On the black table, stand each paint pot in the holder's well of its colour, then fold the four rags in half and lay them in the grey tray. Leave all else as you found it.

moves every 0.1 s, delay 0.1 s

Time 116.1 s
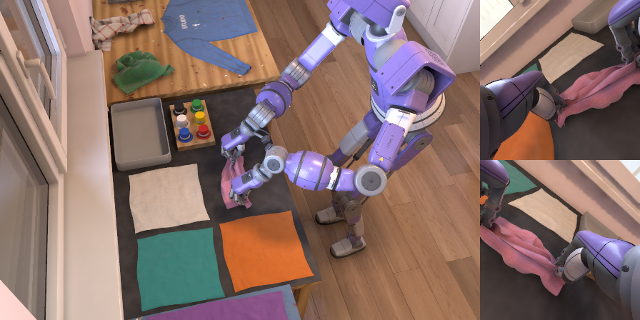C551 R494842525500600500402500482000t513538623i521547625m504550626r487547622e554803596 L503842484500600500598499518000t511455621i521452625m504442624r488453622e598794465

R512510503 L512510502
R513508503 L513508502
R515506503 L515506503
R516504503 L516504502
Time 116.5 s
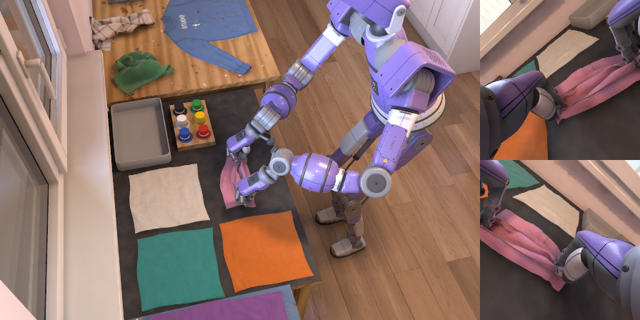C551 R499846527500600500402500482000t513538623i521547625m504550626r487547622e557806598 L508846485500600500598500518000t511455621i521452625m504442624r488453622e602795464

R516503503 L516502503
R515502503 L515501503e511498493
R514502503 L513501502
R511502502 L511502502
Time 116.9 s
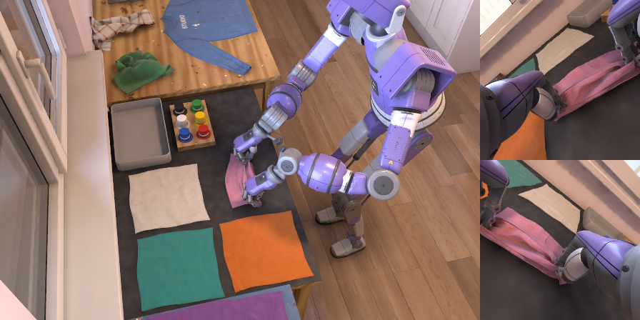C551 R506847528500600500402500482000t513538623i521547625m504550626r487547622e561809601 L515847486500600500598500518000t511455621i521452625m504442624r488453622e608795462

R508502501 L508501501
R505502501 L505500501
R503501501 L502500500
hold
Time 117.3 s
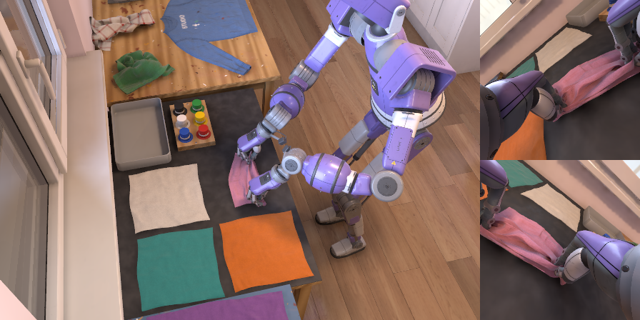C551 R508847528500600500402500482000t513538623i521547625m504550626r487547622e562810602 L517847487500600500598500518000t511455621i521452625m504442624r488453622e610795461

hold
hold
Rt507533482i497480489m501489493r500504500 Lt509473485i497520489m501506497r499497500
Rt504510496i500505500m500508499r499515502 Lt506497499i499496501m500492501r499484502
Rt503480502i500529502m500524501r499532502 Lt504528504i500471502m500479502r498468501
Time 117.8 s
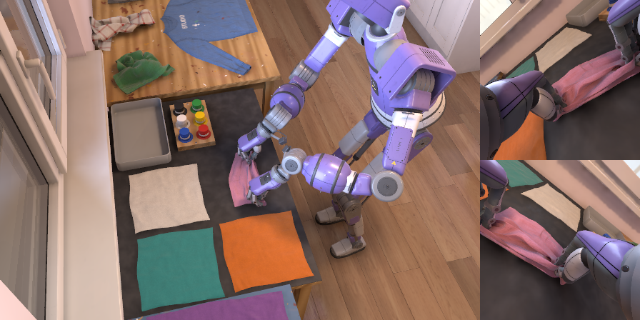C551 R508847528500600500402500482000t512539622i521548625m501551625r487552622e563810602 L517847487500600500598500518000t510454620i521451625m504440624r487447623e610795461

Rt503468502i500536501m502533501r499531500 Lt505540505i500464501m500475502r499470500
R500501500t501465502i499529500m502522500r501519498 Lt504539503i499470499m500481501r502482498
Rt500483500i499516499m502515499r502511498 Lt501518499i499477496m500489499r502489498
Ri500506499m501507499r501507499 Lt500504499i499485496m500494499
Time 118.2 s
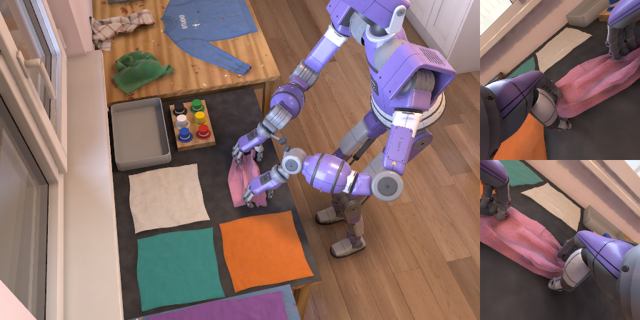C551 R509848528500600500402500482059t515508625i521583626m504581626r487581622e563810602 L517847487500600500598500518061t515492625i521418626m504415626r487419622e610795461

hold
Rt500501500
Li500498500m501501500r500499500
Li500501501m501502500
Li500502502
Li500503502m500503500
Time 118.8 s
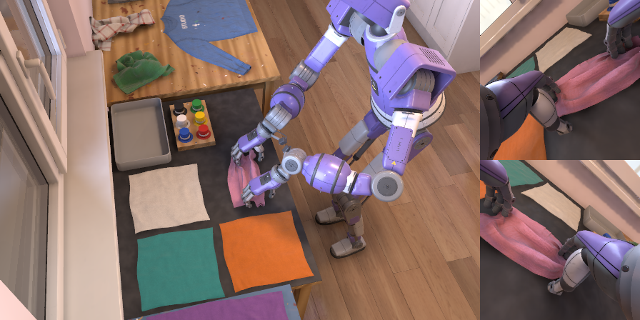C551 R508847528500600500402500482065t515507624i521587625m504587625r487587622e563810602 L517847487500600500598500518069t515493624i521407623m504411625r487413622e610795461

Li500504502
Li500504501
Li500504501m500501500
Li500504500
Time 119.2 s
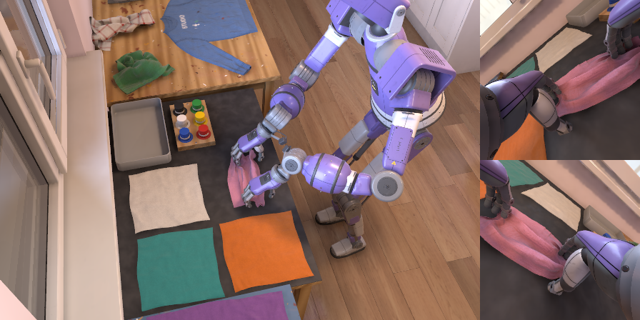C551 R508847528500600500402500482065t515507624i521587625m504587625r487587622e563810602 L517847487500600500598500518067t515493624i521410625m504413625r487413622e610795461

Li500504500
hold
Li500502500m500500501
hold
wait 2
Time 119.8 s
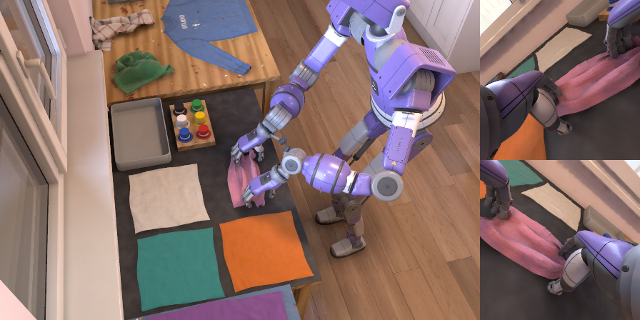C551 R508847528500600500402500482065t515507624i521587625m504587625r487587622e563810602 L517847487500600500598500518064t515493624i521414625m504414626r487413622e610795461

Lm500500499
R500499500 L500499500i499500500
R500498500 L500498500
R500496500 L500496500
R500493500 L500493500
R500489500e494496500 L499489500
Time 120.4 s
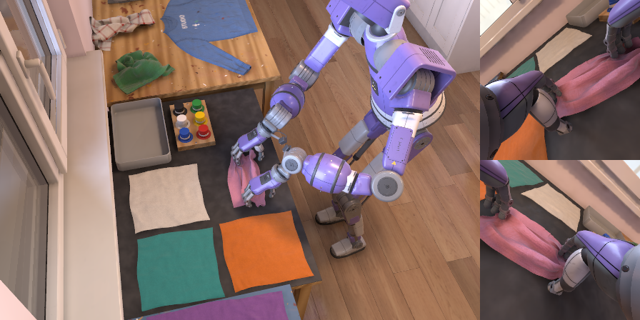C551 R509846528500600500402500482065t515507624i521587625m504587625r487587622e562810602 L517846487500600500598500518064t515493624i520414625m504414625r487413622e610795461

R499486499 L499486500i500499500m500499501
R498485500 L498485499
R496485499 L496485499
R493485498 L493485498
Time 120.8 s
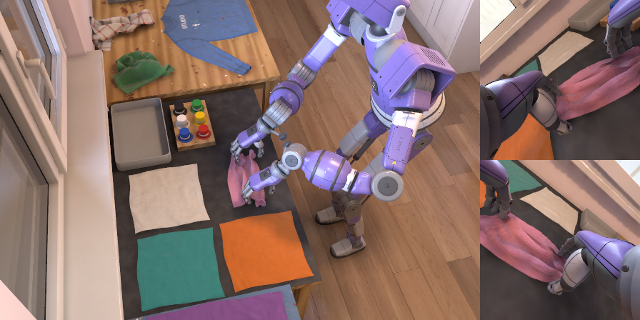C551 R508840528500600500402500482065t515507624i521587625m504587625r487587622e560808601 L516840487500600500598500518065t515493624i520414625m504413626r487413622e609793460

R490487498 L490487498
R488488498 L488488498m500501499
R487490498 L488490498
R489492498 L488491498
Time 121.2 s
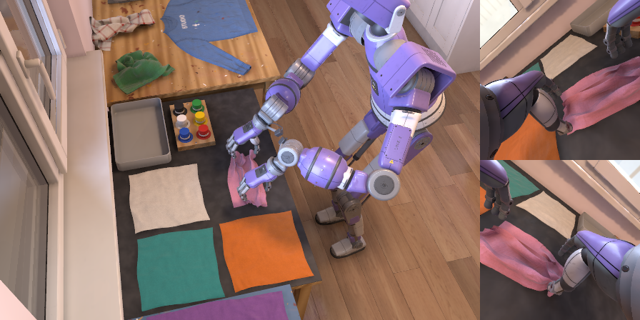C551 R503835527500600500402500482065t515507624i521587625m504587625r487587622e557806599 L512835486500600500598500518065t515493624i520414625m504414625r487413622e605792460

R490493498 L490493498
R493495498 L493495498
R495496499 L495497498
L497498499
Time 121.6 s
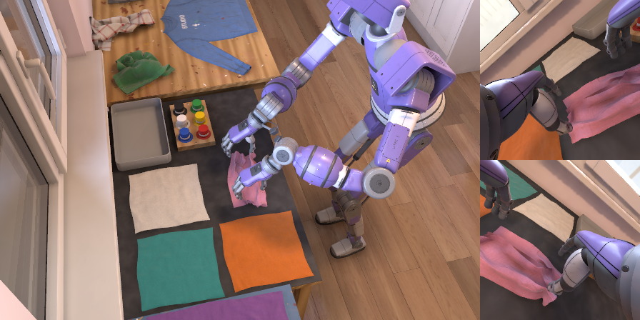C551 R500833526500600500402500482065t515507624i521587625m504587625r487587622e555804598 L508833485500600500598500518065t515493624i520414625m504414625r487413622e602791461

R499499500
hold
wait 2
R500501500t500505500i500495500m500495500r500495500 L499501500t500495500i501505500m500505500r500505500
R500502501500501500500 L498502500
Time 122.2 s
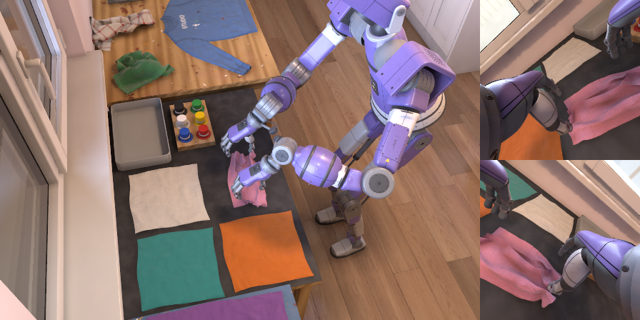C551 R500832526500600500402500482063t515508624i521586625m504586625r487586622e555804597 L508833485500600500598500518063t515492624i521415625m504415625r487414622e602791461

R499503502t500505500i500495500m500495500r500495500 L495503501t500495500i500505500m500505500r500505500
R498504504500502499500t500504500i500495500m500495500r500495500 L493504501500500499500t500496500i500505500m500505500r500505500
R497505505500503499500t500499500i500499500m500499500 L491506501500501499500t500496500
R497506506501504499500t500510499i500494500m500497500 L489507500500501499500m500501500
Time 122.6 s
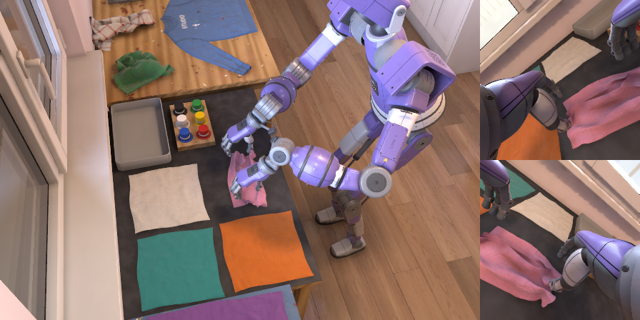C551 R499834528501600500401501485051t515513624i521580625m504580625r487580622e555804598 L506834485501600500598499518051t515487624i521421625m504421625r488420622e600792462

R497507506501504500500t500501500i500498500 L488507500t501485498i500508499m500504499
R497509507500504499500t500508500i500495500m500497500 L488508501500501499500t500498500i500502500m500501500
R497511507500504499500t500498500i500501500m500499500 L489510501t500502500i500498500
R497512506500503499500 L490511501m500498501
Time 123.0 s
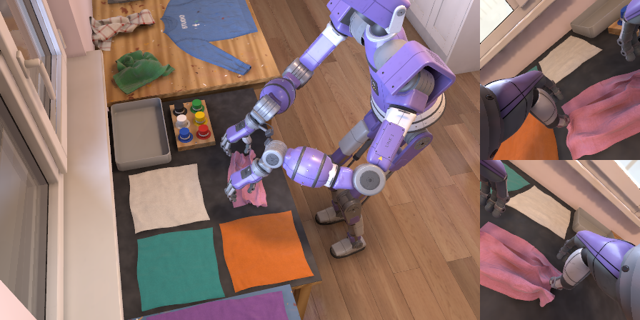C551 R498837530502600500400502490043t515519624i521576625m504577625r487579622e556805598 L501837486503600500599497516040t515479624i521426625m504424625r488421622e596792464

R498514504500502500500 L493513500
R499514503500502500500 L496514500500500500500
R500515502 L498515500
R500514500 L499514500
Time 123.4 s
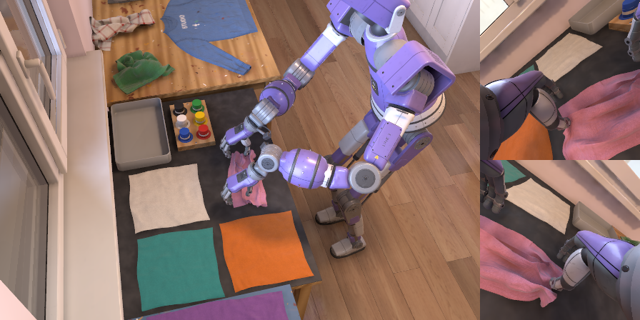C551 R497843532503600500400503494047t515516624i521577625m504577625r487579622e557806599 L499843486503600500599497516047t515484624i521422625m504422625r488421622e594793467

R500512500 L500512500
R500509500 L500510500
R500507500 L500507500
R500505500 L500505500
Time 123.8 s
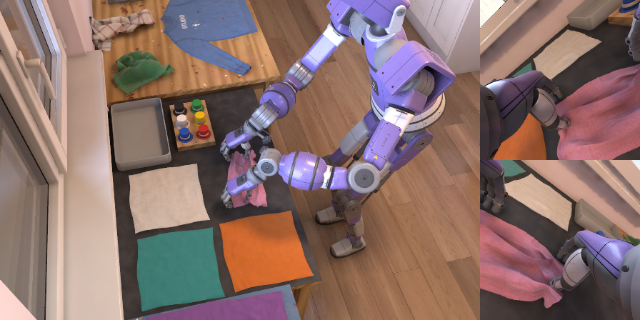C551 R497848532503600501400503494047t515516624i521577625m504577625r487579622e558807599 L498848486503600500599497516047t515484624i521422625m504422625r488421622e594795469

hold
hold
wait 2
R500501500
R500502500 L500502500
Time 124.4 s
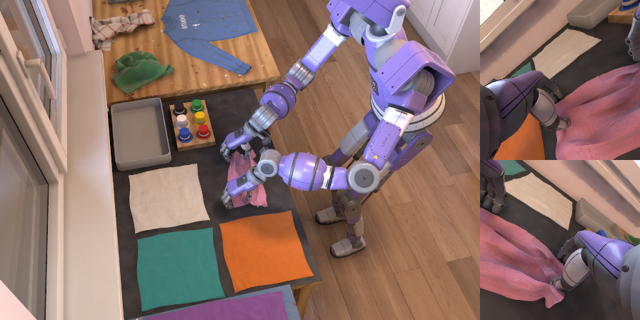C551 R497848532503600500400503494047t515516624i521577625m504577625r487579622e559807599 L499848486503600500599497516047t515484624i521422625m504422625r488421622e594795469

R500503500 L500503500
R500503500 L500504500
R501504500 L500504500
hold
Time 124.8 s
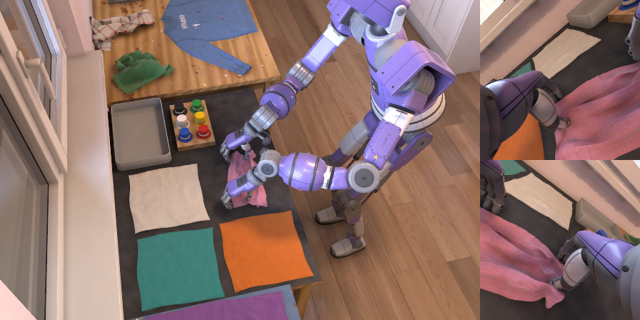C551 R497848532502600500400502494047t515515624i521577625m504577625r487579622e559807599 L498849486502600500599498516047t515484624i521422625m504423625r488421622e594795469

hold
R500503500 L501504500
Rt500500501m499501500
hold
Rt500501501
hold
Rm501500500
hold
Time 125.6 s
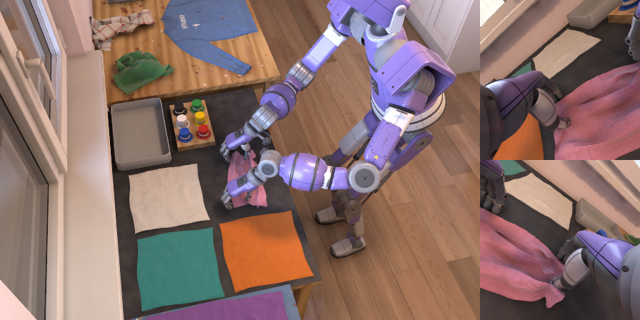C551 R497848532503600500400503494047t515516625i521578625m504578625r487579622e559807599 L498849486502600500599498516047t515484624i521422625m504423625r488421622e594795469

hold
Rt500506499i500495500m500495500r500495500 Lt500495500i500504500m500504500r500505500
R500503500500500499500 L501503500500500500500m500505500
Rm500495500r500495500 Lt500495500i500504500r500505500
Rt500504500i500495500m500495500r500494500 Lt500496500i500505500m500505500r500505500
R501503500501500499500t500503500i500495500m500495500r500495500 Lt500496500m500505500r500505500
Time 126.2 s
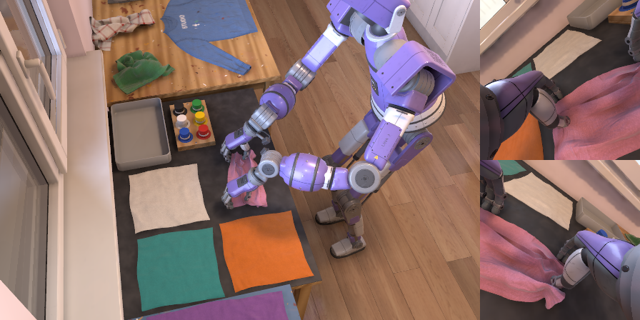C551 R497848532503600500400503494039t515521624i521576625m504573625r487574622e558807599 L498849486501600500599499516041t515481624i521424625m504427625r488426622e595796469

Rt500503500m500495500r500494500 Lt500496500i500505500m500505500r500505500
Rt500504500i500494500m500495500r500494500 Lt500495500i500505500m500505500r500505500
Rt500504500i500494500m500495500r500494500 Li500506500m500505500r500505500
R502503501t500504500i500493499m500495500r500494500 L501503500t500494500i500506500m500505500r500505500
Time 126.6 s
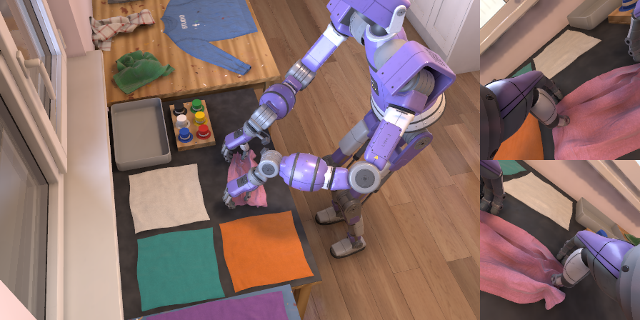C551 R497848532503600500400503494031t515525624i521575626m504566625r487565622e558807598 L498849486501600500599499516035t515479625i521425626m504433625r488433622e595796469

Rt500504500i500492499m500495500r500494500 Lt500494500i500507500m500505500r500505500
Rt500504500i500493499m500495500r500494500 L501503500t500494500i500508499m500505500r500505500
Rt500504500i500495500m500495500r500494500 Lt500494500i500509499m500505500r500505500
R501503500t500505500i500496500m500495500r500494500 Lt500494499i500509499m500505500r500505500
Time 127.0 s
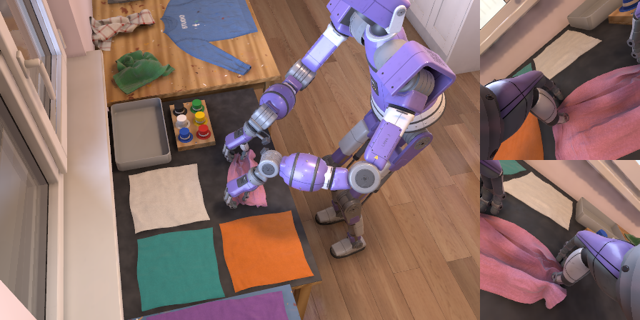C551 R497848532503600500400503494022t515528624i521568625m504562625r487559622e558807599 L498848486501600500599499516026t515474625i521427626m504439625r488439622e594796469

Rt500505500i500496500m500494500r500494500 Lt500494500i500506500m500505500r500505500
Rt500505500i500495500m500499500r500494500 L500502499t500493499i500505500m500505500r500505500
Rt500505500i500495500m500500499r500494499 Lt500498499i500505500m500505500r500505500
Rt500505500i500495500 Li500506500m500506500r500505500
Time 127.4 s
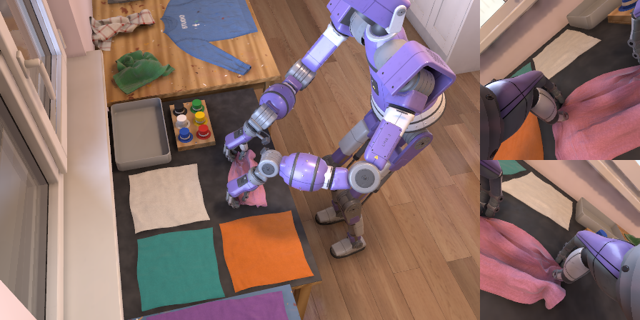C551 R497848532503600501400503494013t515534625i521563625m504559626r487551622e558807598 L499849486502600500599498516015t515471625i521437626m504445626r488445622e594795469

Rt500506500i500494500 Li500505500m500506500r500505500
Rt500506499i500493499r500499500 Li500506500m500506500r500505500
Rt500507499i500498499 L501503500i500506500
Rt500507499 Li500506500m500502499
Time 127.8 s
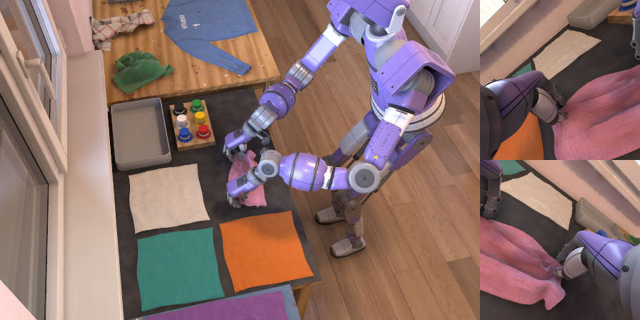C551 R497848532503600500400503494007t515538625i521560626m504560625r487547621e558807599 L498848486501600500599499516008t515470624i521444626m504450626r487452622e594795469

Li500507499
Rt500509497i500494498m500498499r500507500 Lt500497500i500503499m501503499
Rt502524489i499484495m500493497 Lt502481495i499510496m501508497
Rt505538478i499476490m500488495 Lt504466486i498517491m501512494
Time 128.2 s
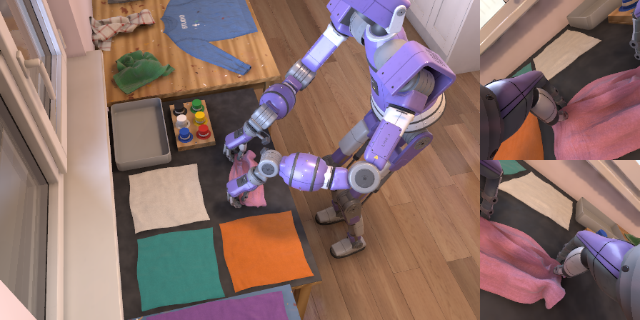C551 R497848532504600500400504494004t515542625i521561626m504560625r487550621e558807598 L498848486501600500599499516004t515470624i521450625m504451626r487453622e594795469

Rt506541474i499473487m501487494 Lt506457477i497524487m502515491
Li497524487
Rt507539475
Ri501474488 Lt506458477i497525486
